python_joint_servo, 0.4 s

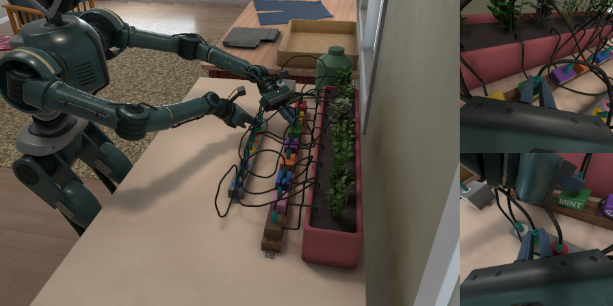R joints 73 4 -94 67 -146 33 52, 620 139 58, 65 53 -55, 64 -77 1, 12. L joints 75 23 -82 48 -79 27 -28, 749 122 87, 67 -50 -54, -60 -80 -2, 12. Torso joints 326. Base. Camera 846 -1152 780, -20 81 -54, 97 23 -3
right.servo_j([1.280, 0.065, -1.633, 1.174, -2.542, 0.579, 0.903])
right.gripper.move(0.012)
left.servo_j([1.301, 0.402, -1.438, 0.833, -1.373, 0.469, -0.492])
left.gripper.move(0.012)
torso.move(0.326)
base.move(0.000, 0.000, 0.000)

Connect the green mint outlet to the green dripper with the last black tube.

right.servo_j([1.268, 0.050, -1.643, 1.148, -2.533, 0.584, 0.897])
right.gripper.move(0.000)
left.servo_j([1.282, 0.381, -1.423, 0.788, -1.350, 0.492, -0.539])
left.gripper.move(0.000)
torso.move(0.325)
